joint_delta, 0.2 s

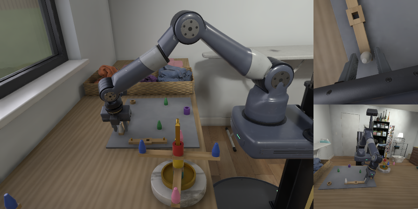R joints -8 64 55 -22 65 -72, 647 9 37, 0 -34 -94, -100 -1 1, 36. Torso joints 479. Camera 422 775 524, 8 -89 -44, -100 -6 -5

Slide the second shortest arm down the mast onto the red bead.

R496489497503513498500
